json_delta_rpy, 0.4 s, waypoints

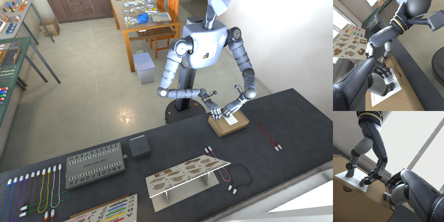R 498 -81 97, 71 1 -70, 70 0 71, 18, tips 15 32 124, 21 65 126, 4 65 125, -12 65 121, -27 67 109. L 485 14 89, 0 0 -100, -1 100 0, 22, tips 15 -29 124, 21 -66 125, 4 -66 125, -12 -68 122, -27 -69 109. Base. Camera 929 -693 1012, -55 25 -80, 39 92 2

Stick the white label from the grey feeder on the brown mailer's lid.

{"right": {"position": {"x": 0.4, "y": -0.5, "z": -6.5}, "rotation": {"roll": -0.3, "pitch": 0.4, "yaw": -0.2}, "grip": 0.39, "thumb": {"thumb_x": -0.9, "thumb_y": -19.8, "thumb_z": 1.7}, "index": {"index_x": 0.0, "index_y": -0.1, "index_z": 0.0}, "middle": {"middle_x": 0.0, "middle_y": -0.5, "middle_z": 0.0}, "ring": {"ring_x": -0.8, "ring_y": -0.7, "ring_z": 0.2}}, "left": {"position": {"x": -2.7, "y": -0.1, "z": -3.3}, "rotation": {"roll": 0.1, "pitch": 0.3, "yaw": 0.0}, "grip": 0.22, "thumb": {"thumb_x": 0.0, "thumb_y": 0.3, "thumb_z": -0.3}, "index": {"index_x": 0.1, "index_y": 0.2, "index_z": 0.3}, "middle": {"middle_x": 0.1, "middle_y": 0.0, "middle_z": 0.3}, "little": {"little_x": 0.1, "little_y": 0.1, "little_z": 0.0}}}
